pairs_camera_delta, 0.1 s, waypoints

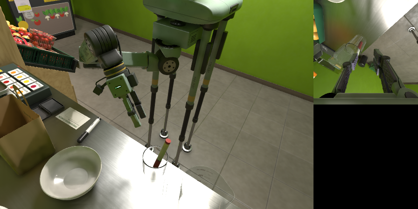R -62 42 586, 36 87 34, 0 -37 93, 43. Camera 580, 7 -76 -65

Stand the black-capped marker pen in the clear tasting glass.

position x=-30 y=-19 z=+23 rotation rx=-1.4 ry=-13.1 rz=+2.1
